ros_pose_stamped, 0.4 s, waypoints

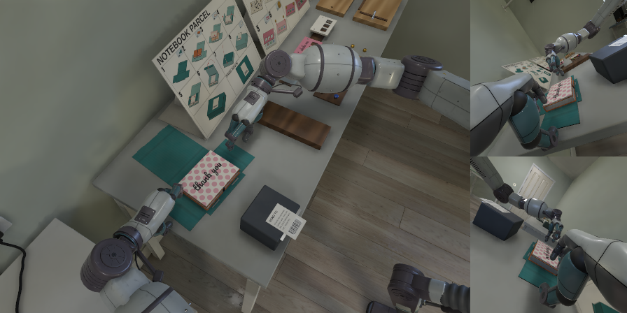R 813 -139 46, 9 45 -89, 17 88 45, 39, tips 22 17 145, 22 100 147, 8 54 93. L 870 132 41, 5 -45 -89, -10 89 -45, 40, tips 22 -17 146, 22 -99 146, 8 -54 93. Base. Camera 575 375 836, 24 -49 -84, -89 -45 1
right_pose: {position: {x: 0.8128, y: -0.1391, z: 0.0464}, orientation: {x: 0.092, y: 0.968, z: 0.232, w: 0.022}}
right_gripper: {position: 0.0395}
right_thumb: {thumb_x: 0.0220, thumb_y: 0.0171, thumb_z: 0.1448}
right_index: {index_x: 0.0220, index_y: 0.0996, index_z: 0.1468}
right_middle: {middle_x: 0.0083, middle_y: 0.0544, middle_z: 0.0926}
left_pose: {position: {x: 0.8704, y: 0.1324, z: 0.0409}, orientation: {x: -0.052, y: 0.971, z: -0.232, w: 0.011}}
left_gripper: {position: 0.0396}
left_thumb: {thumb_x: 0.0224, thumb_y: -0.0170, thumb_z: 0.1455}
left_index: {index_x: 0.0220, index_y: -0.0995, index_z: 0.1465}
left_middle: {middle_x: 0.0081, middle_y: -0.0545, middle_z: 0.0929}
base: {forward: 0.0000, left: 0.0000, turn_left: 0.000}

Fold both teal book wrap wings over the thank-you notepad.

right_pose: {position: {x: 0.8125, y: -0.1356, z: 0.0279}, orientation: {x: 0.092, y: 0.968, z: 0.232, w: 0.022}}
right_gripper: {position: 0.0393}
right_thumb: {thumb_x: 0.0218, thumb_y: 0.0169, thumb_z: 0.1451}
right_index: {index_x: 0.0219, index_y: 0.0996, index_z: 0.1467}
right_middle: {middle_x: 0.0083, middle_y: 0.0544, middle_z: 0.0925}
left_pose: {position: {x: 0.8725, y: 0.1291, z: 0.0273}, orientation: {x: -0.048, y: 0.971, z: -0.232, w: 0.010}}
left_gripper: {position: 0.0398}
left_thumb: {thumb_x: 0.0224, thumb_y: -0.0166, thumb_z: 0.1455}
left_index: {index_x: 0.0220, index_y: -0.0997, index_z: 0.1465}
left_middle: {middle_x: 0.0085, middle_y: -0.0536, middle_z: 0.0936}
base: {forward: 0.0001, left: 0.0000, turn_left: 0.000}
